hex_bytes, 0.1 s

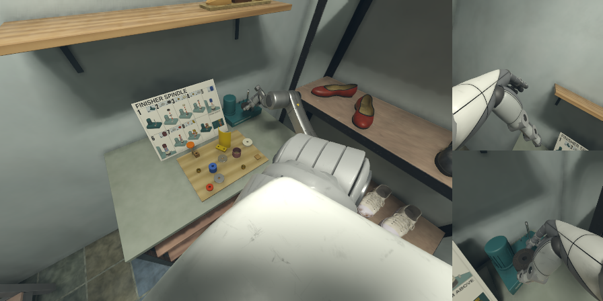R 118 512 752, -64 71 30, 43 0 90, 35, tips 12 13 134, 16 79 135, 7 49 67, -11 47 60. L -425 112 110, 8 43 90, 95 23 -20, 104, tips 9 10 133, 25 -112 135, 6 -113 135, -11 -113 131. Base. Head -53 50. Camera 673, 0 77 64, 100 0 0

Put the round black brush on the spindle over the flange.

87A9098037D580D82FCE9800800800800800800800800800800800800800800800800800800000800800800800800800800800800800800800800800800800800
